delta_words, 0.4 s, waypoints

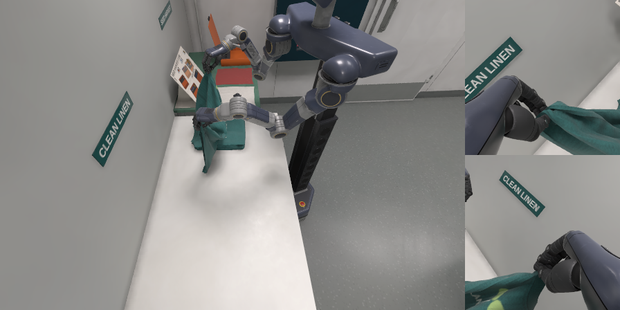R -149 573 1024, -41 87 -26, -74 -49 -46, 0, tips 15 53 119, 22 55 125, 3 56 125, -13 51 122, -28 53 110. L -169 656 704, -34 93 12, 87 36 -32, 0, tips 15 -44 122, 18 -60 126, 4 -59 126, -13 -52 122, -28 -54 109. Base. Camera 1030, -4 78 62, 100 5 0

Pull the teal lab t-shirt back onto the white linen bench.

R left 6 up 26 away 1 tipnear 2 cw 4 tipleft 3t504514491i498485493m501492496r500500500l500500500 L right 56 up 57 near 92 tipaway 2 ccw 13 tipleft 6 close 1t504477488i501520492m500508497r500499500l500500500 B500500500
